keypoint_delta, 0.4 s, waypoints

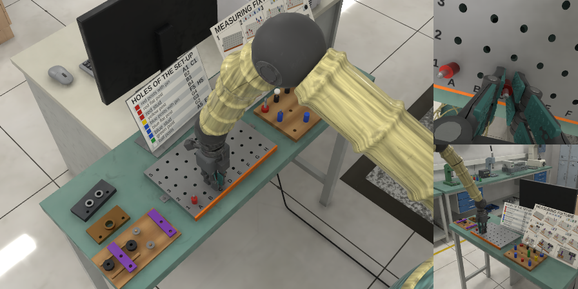R -38 1165 774, 0 100 0, 70 0 72, 13. Camera 1212, -2 79 61, 100 3 0

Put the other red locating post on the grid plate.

R500510499509500510491500492
